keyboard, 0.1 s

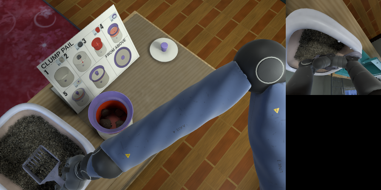R -279 991 108, -54 84 -3, -5 -7 -100, 0, tips 0 -3 165, 15 -28 118, -15 32 178. Base. Camera 1173, 0 92 40, 100 0 0

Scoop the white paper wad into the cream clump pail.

> a2 r5 w2 k2 l3 index 0 5 2
